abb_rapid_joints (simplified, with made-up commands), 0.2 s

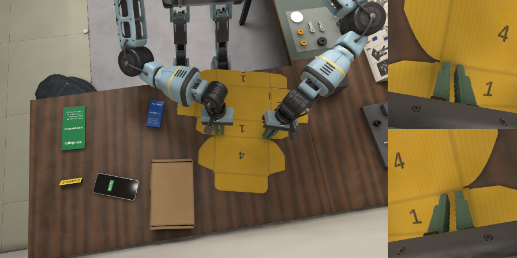R joints 75 7 -61 84 34 -86 70, 560 16 33, 33 14 -93, -15 -97 -20, 10. L joints 101 42 -96 90 74 -52 45, 590 197 33, 29 -25 -93, -16 -97 21, 8. Torso joints 415. Base. Camera 810 -111 1008, -26 3 -96, 8 100 1
T_ROB_R: MoveAbsJ [75.1,7.3,-61.2,83.6,33.7,-85.7,70.4], v10, fine, tool0;
T_ROB_R: g_MoveTo 10.0;
T_ROB_L: MoveAbsJ [101.2,42.2,-96.4,89.8,74.2,-52.0,44.9], v10, fine, tool0;
T_ROB_L: g_MoveTo 8.0;
Set_torso [414.6];
Set_base [0.0,0.0,0.0];

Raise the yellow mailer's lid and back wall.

T_ROB_R: MoveAbsJ [77.9,8.0,-59.9,81.0,35.5,-87.0,67.1], v200, fine, tool0;
T_ROB_R: g_MoveTo 26.0;
T_ROB_L: MoveAbsJ [102.8,40.4,-95.4,84.6,76.5,-54.2,40.3], v200, fine, tool0;
T_ROB_L: g_MoveTo 25.3;
Set_base [0.1,0.0,0.0];
